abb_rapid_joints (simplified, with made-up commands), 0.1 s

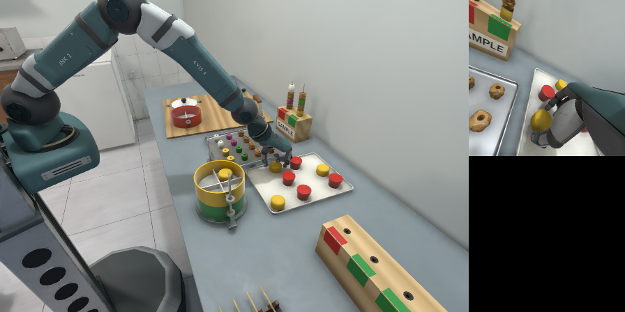R joints 39 49 92 4 10, 575 -385 882, 4 10 -99, 69 -73 -4, 31, tips 15 15 124, 15 78 125, 6 44 74. Torso joints 665. Base. Camera 38 -767 1382, 55 60 -58, 73 -69 -2
MoveAbsJ [38.7,48.9,91.7,4.5,10.1], v10, fine, tool0;
g_MoveTo 30.9;
Set_thumb [14.7,15.1,124.2];
Set_index [15.0,78.3,125.1];
Set_middle [6.3,43.7,73.9];
Set_torso [664.8];
Set_base [0.0,0.0,0.0];

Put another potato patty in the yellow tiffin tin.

MoveAbsJ [38.7,48.9,91.8,4.3,10.1], v10, fine, tool0;
g_MoveTo 25.5;
Set_thumb [14.7,21.1,124.2];
Set_index [15.0,73.3,125.1];
Set_middle [6.3,43.8,73.3];
